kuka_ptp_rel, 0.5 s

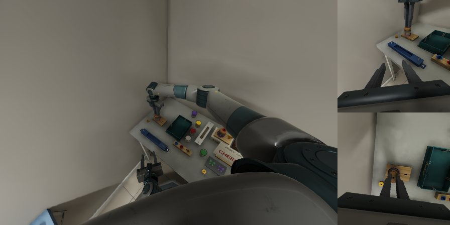R joints 63 15 -84 64 -113 78 -76, 683 -89 84, 0 -1 -100, -81 -59 0, 16. L joints -14 15 -57 121 -50 -71 62, 372 39 78, 81 0 -58, 0 -100 0, 60. Torso joints 919. Base. Camera 122 -21 817, 59 -18 -79, -29 -96 0

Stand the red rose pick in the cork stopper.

R: PTP_REL {A1 0.33, A2 0.59, A3 -0.15, A4 1.85, A5 -0.31, A6 0.56, A7 1.28}
R: GRIP(15.5)
L: PTP_REL {A1 -0.28, A2 0.07, A3 -0.16, A4 0.05, A5 -0.49, A6 0.10, A7 0.25}
SET_torso({t1 0.8})
